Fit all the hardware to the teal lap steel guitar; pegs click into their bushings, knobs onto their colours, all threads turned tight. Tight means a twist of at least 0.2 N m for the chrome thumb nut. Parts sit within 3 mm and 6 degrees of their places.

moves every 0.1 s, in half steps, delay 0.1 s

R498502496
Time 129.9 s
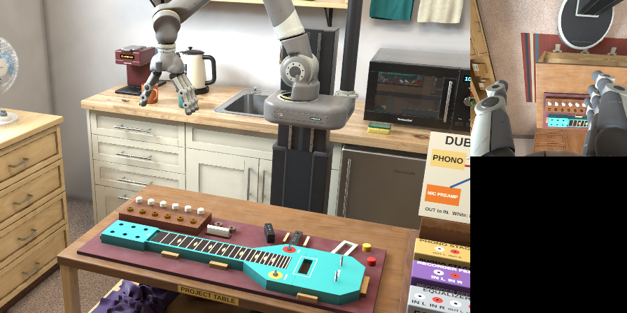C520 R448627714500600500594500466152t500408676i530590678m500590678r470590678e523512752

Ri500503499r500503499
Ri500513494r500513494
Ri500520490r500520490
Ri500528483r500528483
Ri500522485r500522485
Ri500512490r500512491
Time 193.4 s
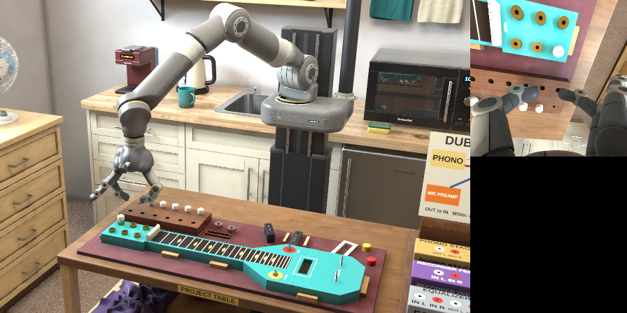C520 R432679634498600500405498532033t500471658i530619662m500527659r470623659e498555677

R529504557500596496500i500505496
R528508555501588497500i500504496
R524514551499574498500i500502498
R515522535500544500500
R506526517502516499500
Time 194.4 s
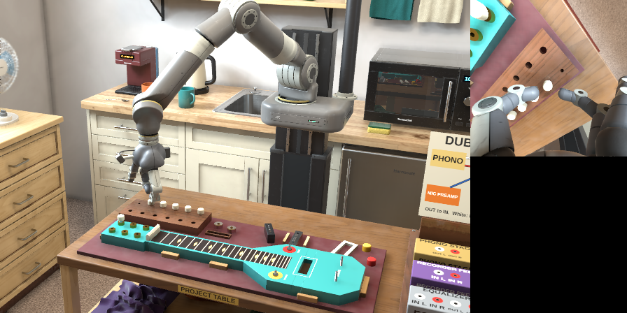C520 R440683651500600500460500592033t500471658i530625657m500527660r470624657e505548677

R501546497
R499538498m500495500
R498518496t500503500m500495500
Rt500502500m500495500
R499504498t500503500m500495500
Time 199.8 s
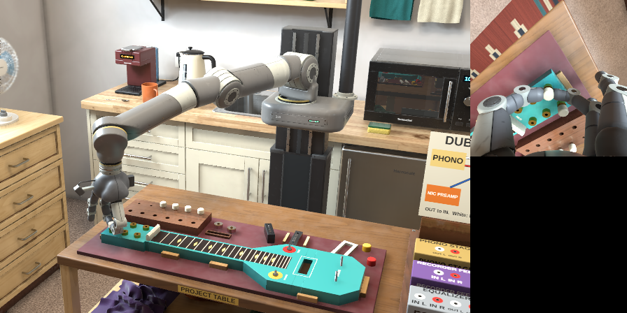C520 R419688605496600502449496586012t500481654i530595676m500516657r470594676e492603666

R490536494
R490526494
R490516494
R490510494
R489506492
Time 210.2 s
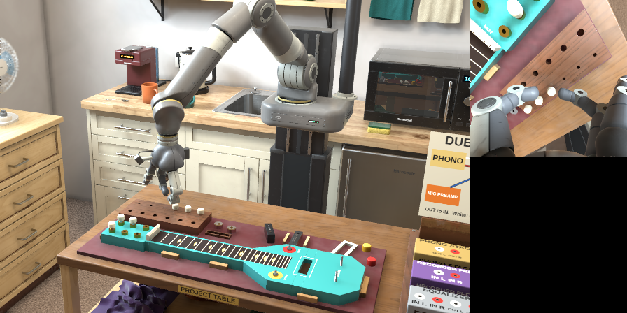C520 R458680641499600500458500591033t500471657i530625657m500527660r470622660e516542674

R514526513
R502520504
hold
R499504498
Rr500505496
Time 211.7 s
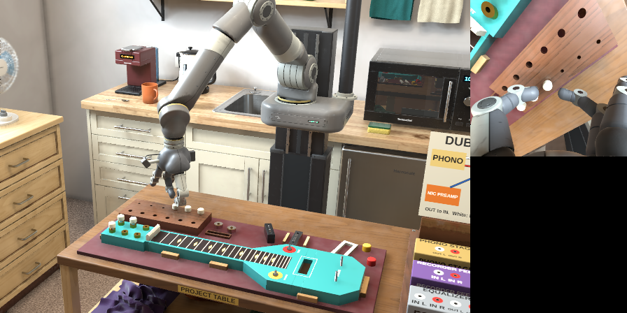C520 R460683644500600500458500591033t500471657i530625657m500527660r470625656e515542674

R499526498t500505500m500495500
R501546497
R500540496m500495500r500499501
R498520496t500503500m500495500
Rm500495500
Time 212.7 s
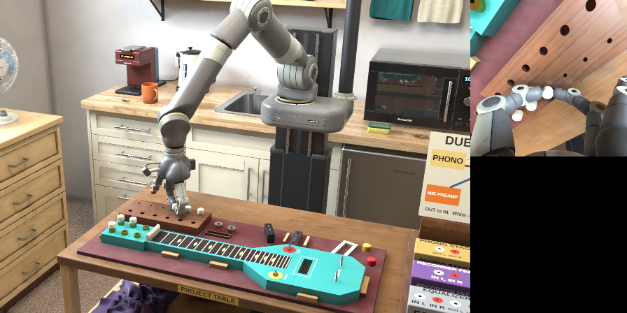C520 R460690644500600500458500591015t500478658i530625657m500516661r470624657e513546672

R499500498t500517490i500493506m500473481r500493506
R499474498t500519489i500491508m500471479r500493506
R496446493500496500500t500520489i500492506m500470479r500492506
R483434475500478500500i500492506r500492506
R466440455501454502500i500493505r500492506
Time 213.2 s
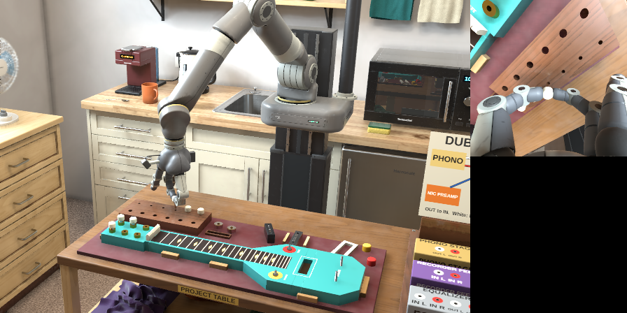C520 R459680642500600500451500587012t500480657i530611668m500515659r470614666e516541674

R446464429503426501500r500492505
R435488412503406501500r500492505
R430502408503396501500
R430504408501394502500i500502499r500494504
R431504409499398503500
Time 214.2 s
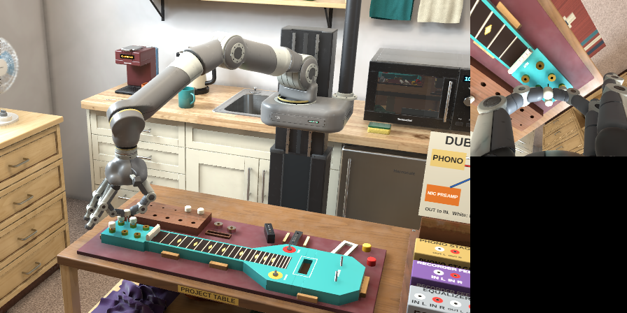C520 R429678602497600499411496455012t500480657i530608670m500515659r470601673e494578668

R492524488r500494503
hold
R497506495
hold
hold
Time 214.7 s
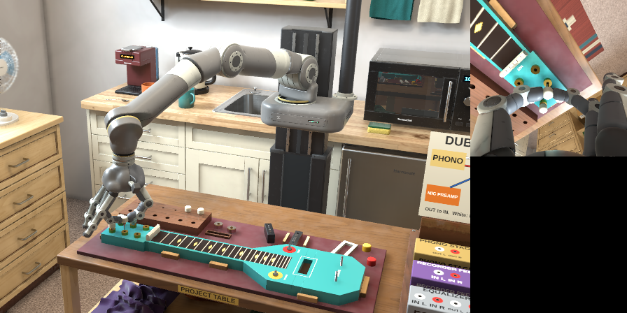C520 R429681601496600499411496454012t500480657i530608670m500515659r470596676e494580667

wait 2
R495508496
R494514496
R494516496
R495512496
R497508495
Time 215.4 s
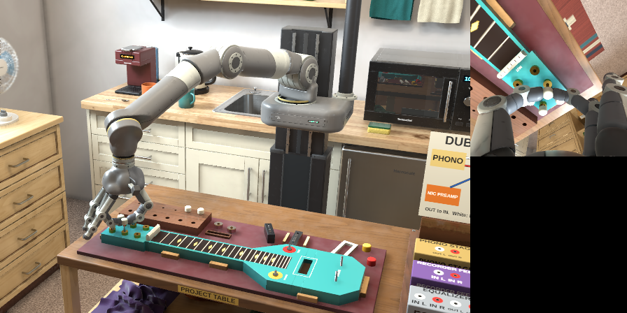C520 R428683602496600499411496454012t500480657i530608670m500515659r470596676e494582667

hold
hold
hold
R495504496
hold
R495506494
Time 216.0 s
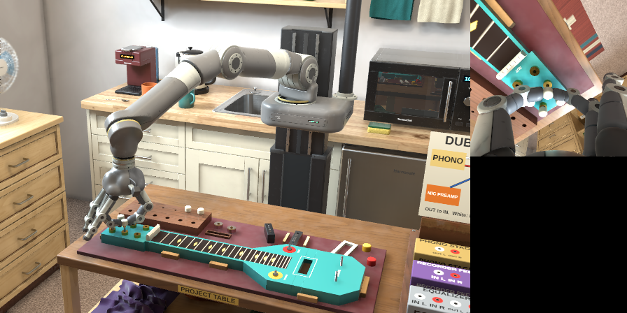C520 R429683602496600498411496454012t500480657i530608670m500515659r470596676e494582667

hold
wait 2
R495504496
R495506496
R495512496
R495522496
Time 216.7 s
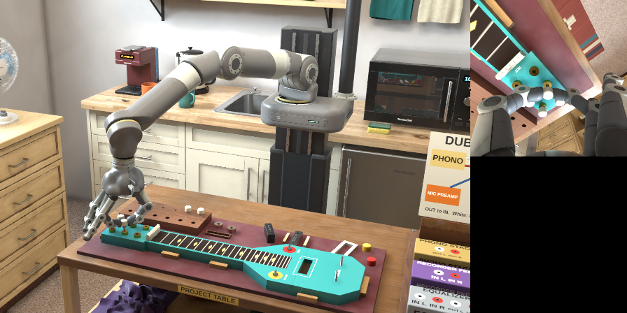C520 R428684601496600498411496454012t500480656i530608670m500515659r470596676e493583667

R495530496
R495534496
R495530494
R495536496t500517492r500499500
R495542496
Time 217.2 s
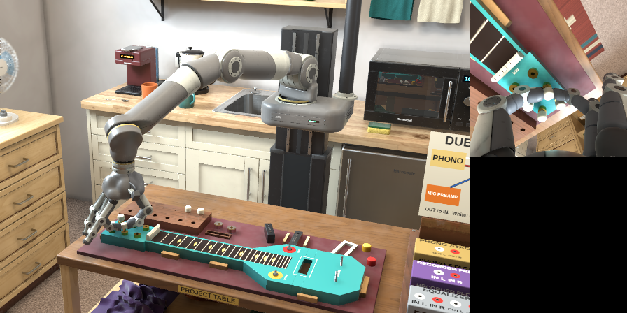C520 R428687601496600498411495454011t500481654i530608670m500516659r470596676e493585667

R498546496
R496540497
R496536497
R496526497
R496516497
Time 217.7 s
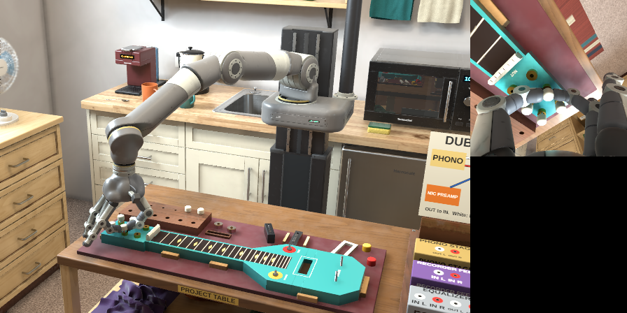C520 R428688601495600498411495454011t500481653i530608670m500515657r470595676e493586667

R496510497
R496506497
R495506496
R495506496t500518491
hold
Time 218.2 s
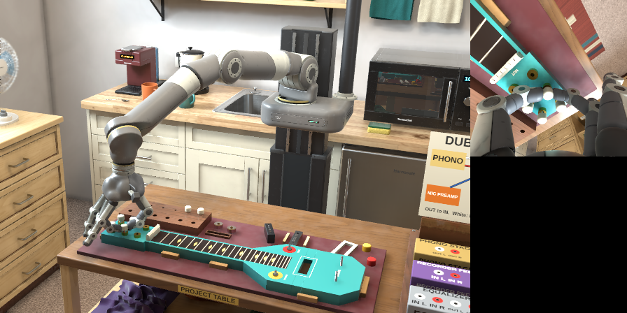C520 R428687601496600498411496454012t500480655i530608670m500515659r470595676e493585667

hold
R495506496t500510496m500483492
Rt500499500m500499500
R495504496t500498500m500501500
R495500496t500497500m500502500
R495482496t500497499m500502499
R499462498500502500500t500493500i500505497m500509499r500509496
R520462517499516498500t500492501i500509494m500509500r500517491
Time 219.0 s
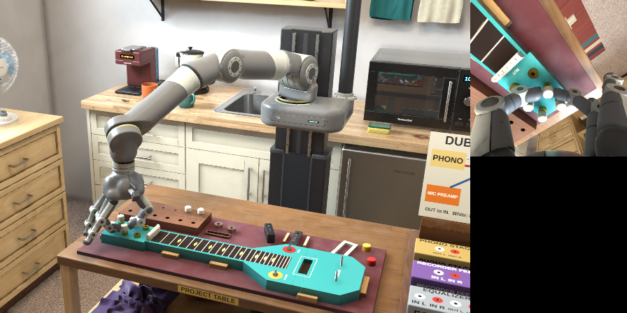C520 R428684601496600498411496454019t500476656i530608670m500518659r470595676e494581667

R544476538501534497500t500496502i500507495r500517490
R560490552501556497500t500498502i500506495m500503501r500516489
R567498560501580497500i500508493r500514489e560388512
R572502566503596496500i500505496
R576504569503602496500i500510491r500507495
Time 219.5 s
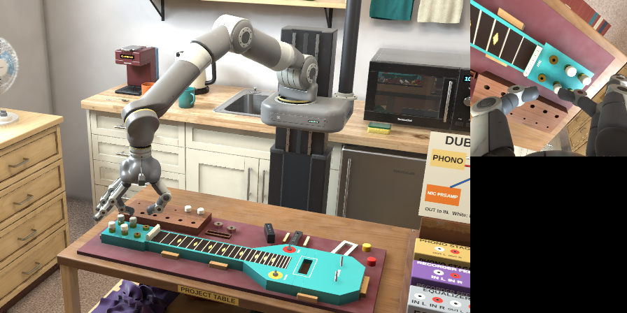C520 R443679615497600499400497505033t500471657i530616664m500527660r470619661e506556669

R578506573500604496500
R580504574500606496500i500505496r500502499
R576506569501596497500i500505496
R567512560501576497500
R550520544501550497500i500501499
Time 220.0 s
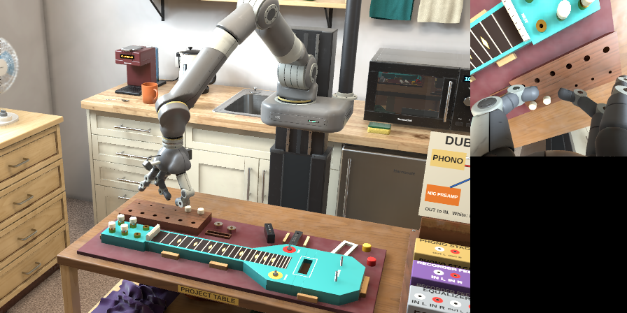C520 R464679635499600499446500584033t500471658i530624657m500527660r470625657e522541671

R529528526502524499500i500501499
R512526510
R503516501502500499500
hold
R498504496
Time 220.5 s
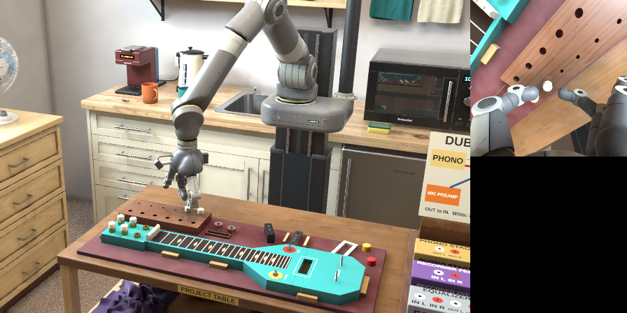C520 R470683640500600500461500592033t500471658i530623658m500527660r470624657e524540670

hold
hold
hold
hold
hold
R500502500
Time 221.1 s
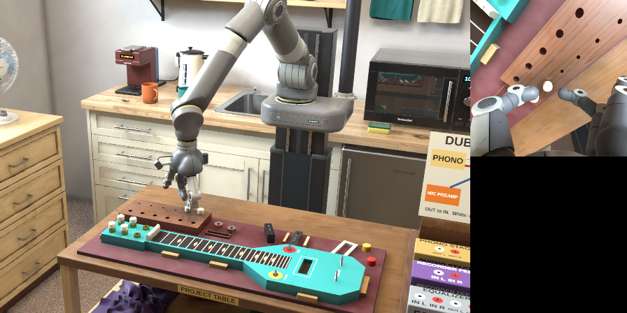C520 R470683640500600500461500592033t500471658i530623658m500527660r470624657e524541670

hold
hold
hold
R500526496t500504500i500501499m500497500
R502546495t500505500m500495500
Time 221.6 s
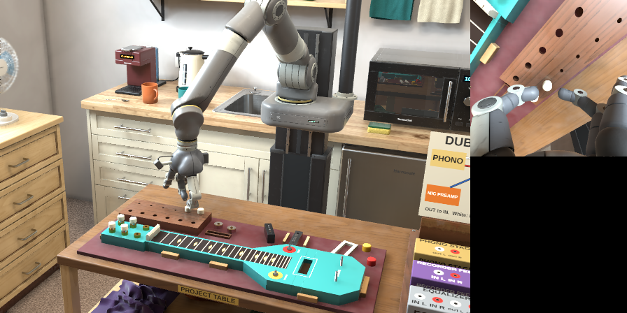C520 R470684640500600500461500592033t500471658i530623658m500527660r470624657e524540670

R500540496t500505500
R498520496t500504500m500495500
Ri500502498m500495500
Rt500503500m500495500
Rt500503500m500495500
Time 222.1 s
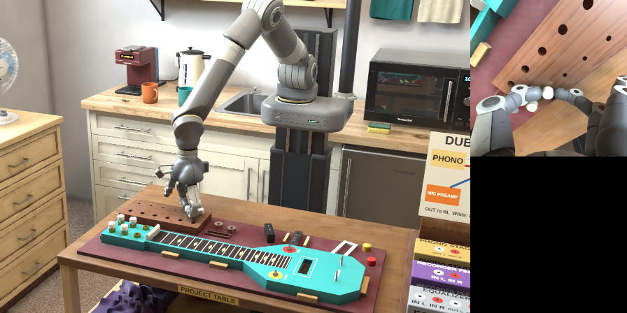C520 R470690640500600500461500592019t500477658i530622659m500519660r470624657e522545668

Rt500504500m500495500
Rt500502498i500502498m500495497
Rt500510494i500499500m500483490r500497503
R499500498t500517489i500496503m500473481r500493506
R499476498t500519489i500493505m500471480r500491508
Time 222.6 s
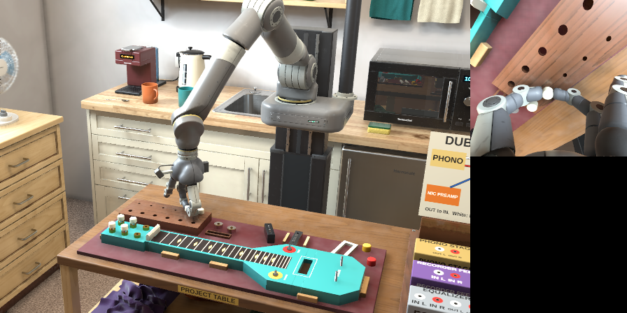C520 R470690640500600500461500592013t500479657i530619662m500515659r470623659e522545668

R497452495500494500500t500520489i500494504m500470480r500492506
R486444482502470499500i500496503r500492506
R473448469502444499500r500493505
R462468456503420501500i500501499
R458488452503404501500
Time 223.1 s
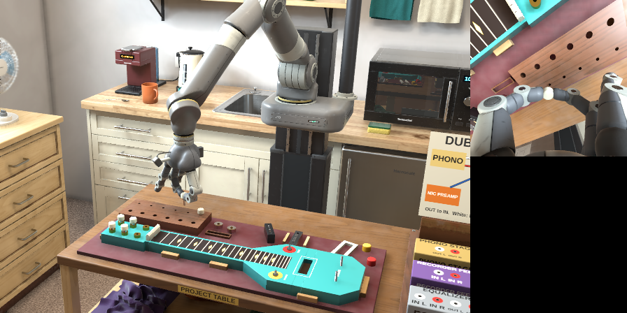C520 R465677634499600500428499569012t500480657i530608670m500515659r470607671e521540672

R457500450501398502500
R454502449500396500500
R455504451501396502500
R457504450499396503500
R457504450498398501500
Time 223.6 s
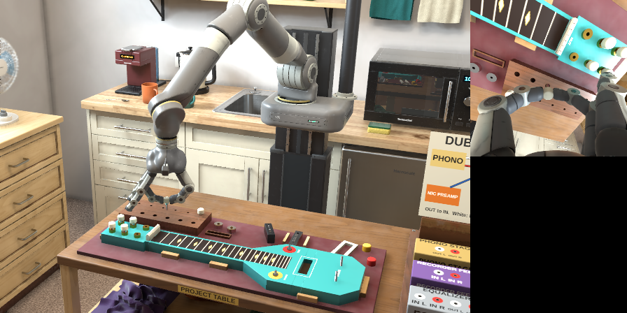C520 R455676622498600500401498487012t500480657i530603673m500515659r470606672e511546673

R455504451498400501500
R455510451498406501500
R459516451498418501500
R471524465498450501500
R484526481498478501500
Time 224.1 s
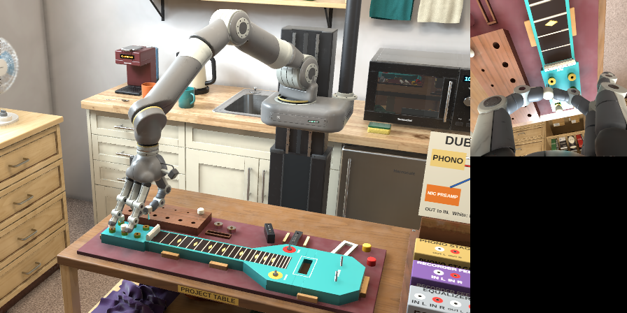C520 R443679609498600497447497415012t500480657i530603673m500515659r470606672e497560674

R494520492
hold
hold
hold
hold
R496510497
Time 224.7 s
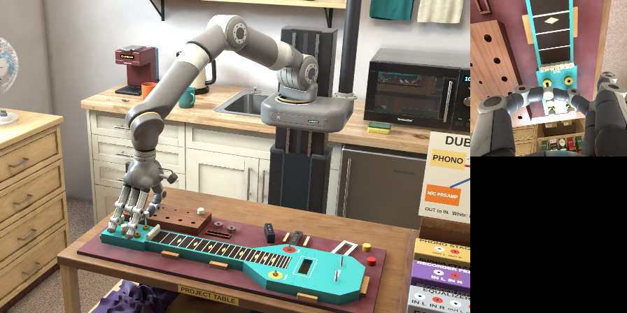C520 R442681609498600497449496414012t500480657i530603673m500515659r470606672e496562674

R497516499502500499500
R497518499
R498514496
R498508496
hold
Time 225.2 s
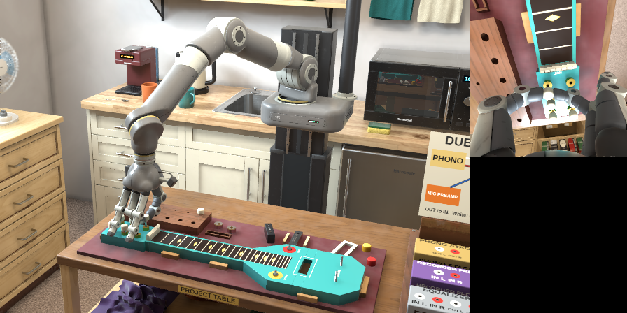C520 R442684609498600497449497414012t500480657i530603673m500515659r470606672e496564673

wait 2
R498506496
R498512496
R498522496
R498528496
R498532496
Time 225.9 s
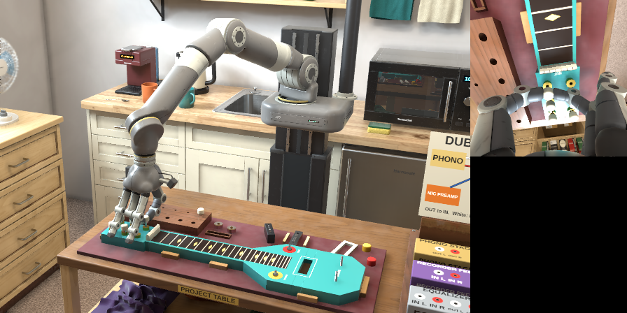C520 R442686609498600497449497414012t500481656i530603673m500516659r470606672e495566672

R499530498
R499534498t500517492i500505497r500502499
R499540498
R499538498
R499538498
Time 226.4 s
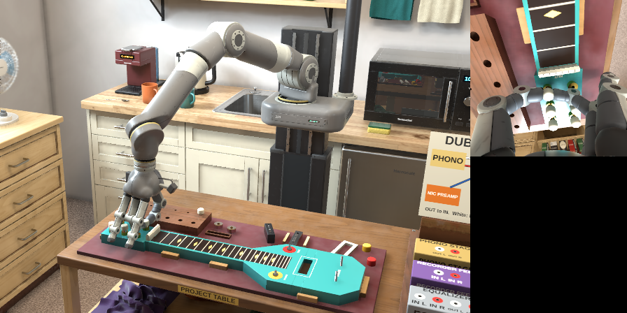C520 R442688609498600496449496414012t500481655i530607671m500515657r470607671e495567672

R499534498
R499524498m500471483
R499514498
R499508498
R499504498
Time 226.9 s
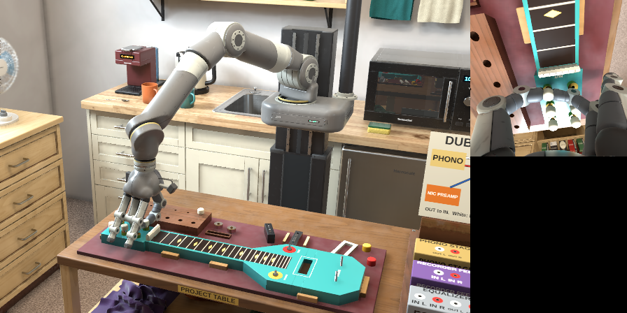C520 R442688609498600497449496414012t500480655i530608670m500515657r470608670e495567672

R499504498502500499500t500518491
hold
Rm500470480
hold
Rt500514492m500476486
Rt500505498m500491496
Rt500499500m500500501
R498504496t500498500m500501500
R498500496t500497500m500502500
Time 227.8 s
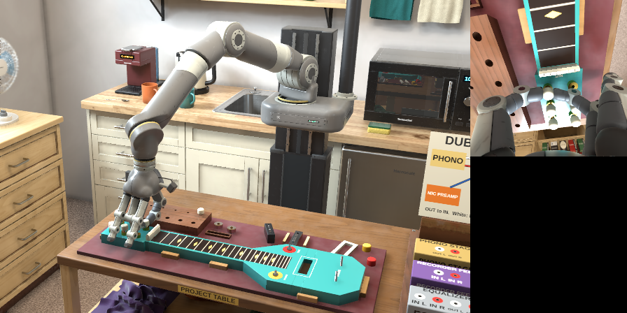C520 R442687609498600497449497414014t500479656i530608670m500517659r470608670e495567672

R498480496t500496500m500503500
R503460501t500491502i500508494m500509500r500508494
R530462519500494500500t500494501i500507495m500509500r500512491e515422537
R559476542502486499500i500513490m500506501r500512490
R583490557504476498500r500509492
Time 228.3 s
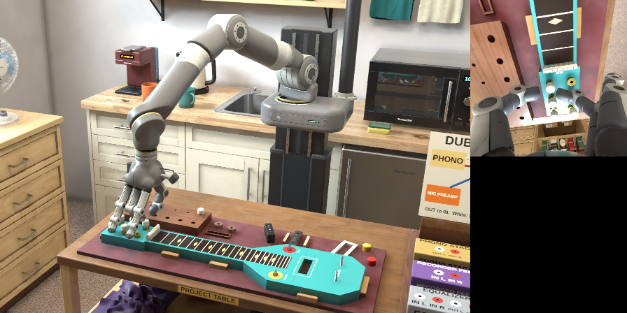C520 R447680612499600497452497413031t500472658i530612667m500526659r470616664e498555677

R595498564504468498500i500509492r500506494
R597504567504466498500i500505495r500505496
R592504565504468498500i500504496
R579510554504474498500i500503497
R562514542504482498500i500503497
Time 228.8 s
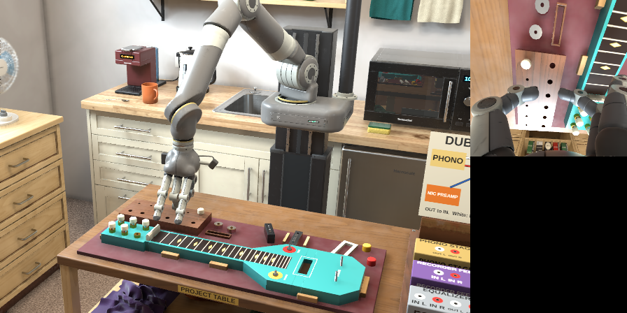C520 R472679630499600499479499402033t500471657i530619662m500527660r470625657e507538686

R538522526504490498500
R517528511i500503497
R505522502i500503497
hold
hold
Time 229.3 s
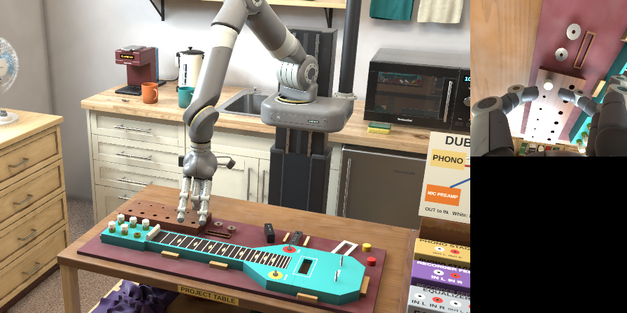C520 R480684636500600500485500401033t500471657i530616664m500527660r470625657e507537685

hold
Ri500506495
hold
R499508498t500504500i500509492m500496500
R498526496t500505500m500495500
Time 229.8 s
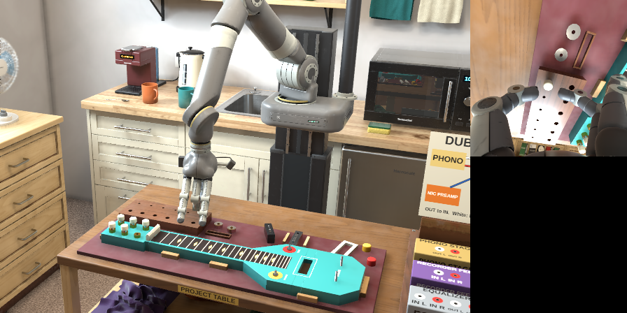C520 R480683636500600500485500401033t500471657i530618663m500527660r470625657e507537685

R498544496m500495500
R498536496t500503500m500495500
R499518498t500503500m500495500
R499506498m500495500
Rt500503500m500495500
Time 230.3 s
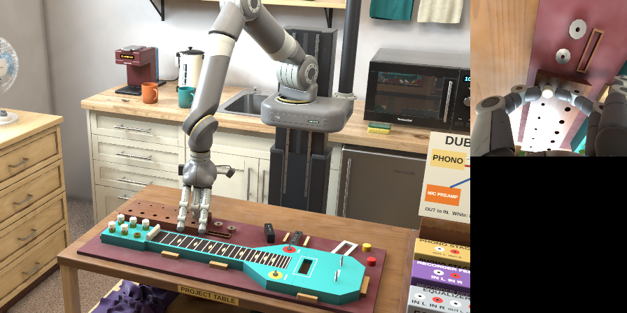C520 R480690636500600500485500401020t500476658i530620661m500519660r470625657e505541682

Rt500504500m500495500
Rt500502499i500504496m500495498
Rt500509495i500501499m500484490r500497503
Rt500516490i500497502m500473481r500493506
R498500496t500519489i500494505m500471479r500492506
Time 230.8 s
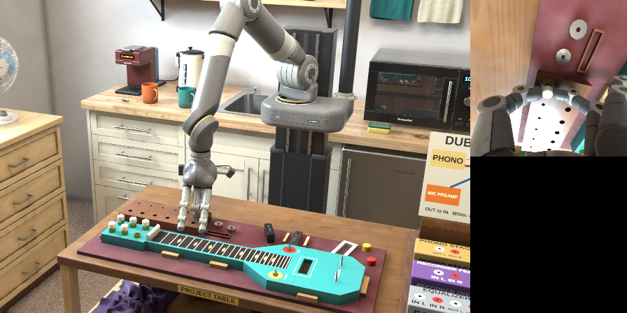C520 R480690636500600500485500401013t500479657i530619662m500515659r470623658e505541682

R498478496t500519489i500494505m500470480r500492506
R497452495i500496503r500492506
R481440480498508501500i500496502r500492505
R458444461498520501500i500497502r500492505
R430468437499536498500i500497502r500492505
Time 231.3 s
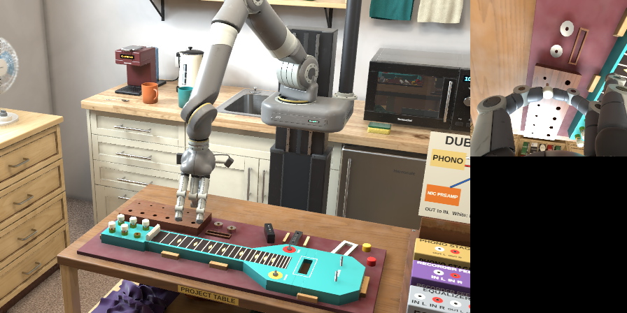C520 R475678632499600499478499403012t500480656i530609669m500515659r470609669e508536686

R412492419499548498500i500494503r500492505
R406504413498554501500i500496502r500492505
R406504413497554504500i500497502r500493504
R411502418497552504500i500495502
R413506423497548504500
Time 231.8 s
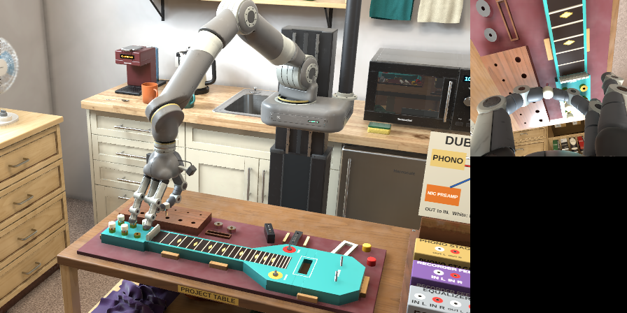C520 R451676610499600499434498425012t500480656i530604673m500515659r470599675e502555673

R425512433497538504500i500497501
R439518446497526504500i500496502r500499500
R461524464496514502500i500495502
R478528480
R488520490r500497501
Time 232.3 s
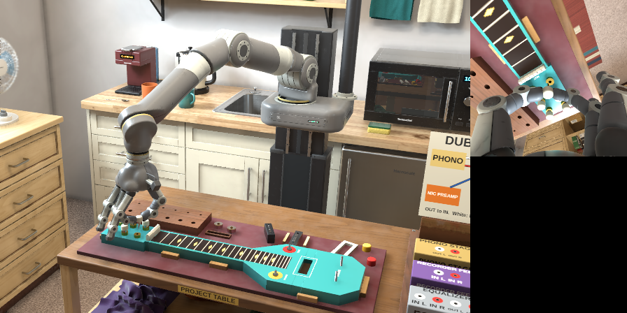C520 R438680598497600498420497441012t500480656i530595676m500515659r470597675e498574666

hold
R498504496
hold
hold
hold
hold
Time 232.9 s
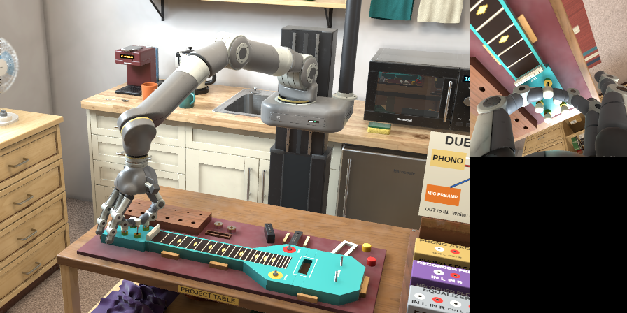C520 R438681598497600497420496440012t500480656i530594676m500515659r470594676e498574666

R495504496
hold
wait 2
R495508496502500499500
R494514496
R494516496
